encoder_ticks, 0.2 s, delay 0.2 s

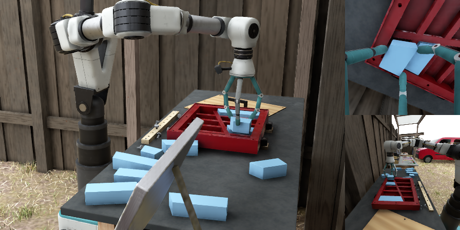R joints 109 32 -105 95 102 -82 -31, 640 -118 104, 0 1 -100, -4 100 1, 63, tips 0 -39 199, 32 19 199, -32 19 199. Torso joints 293. Base. Camera 883 -1421 521, -33 90 -30, 94 35 0
3293,2410,855,3133,3206,1118,1696,63,0,-39,199,32,19,199,-32,19,199,293,0,0,2048

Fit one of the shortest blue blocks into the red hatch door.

3281,2412,851,3134,3196,1128,1690,62,0,-37,199,32,19,199,-32,19,199,293,0,0,2048
